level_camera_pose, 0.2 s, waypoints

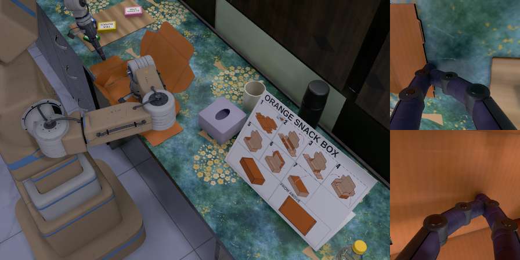R -219 1191 1032, -14 92 36, -58 -38 73, 0, tips 0 26 136, 0 33 156. L -410 1188 1299, 24 95 -18, -55 29 79, 0, tips 0 -23 138, 0 -31 157. Base. Camera 2006, 0 80 60, 100 0 0
R445798508486592536442462573000t500500500i500500500 L398797575524595482445529579000t500500500i500500500 B500500500

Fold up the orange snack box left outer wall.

R445800507487593534442465574000t500505496i500468493 L398797574524595481446530579000t500491493i500512498
